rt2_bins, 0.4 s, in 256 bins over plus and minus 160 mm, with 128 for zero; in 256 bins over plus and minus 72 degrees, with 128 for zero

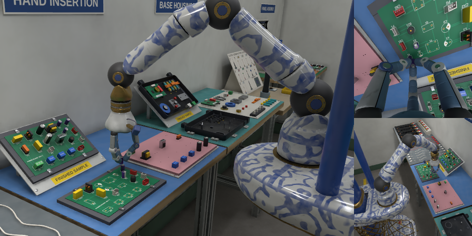R 498 291 52, 0 -1 -100, 70 72 -1, 8, tips 0 -12 146, 10 6 147, -11 6 147. Base. Camera -248 958 510, 60 -74 -31, -77 -64 5

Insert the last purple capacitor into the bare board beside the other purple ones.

0 130 141 114 128 127 140 255 128 128 128 128 128 128 128 128 128 128 128 128
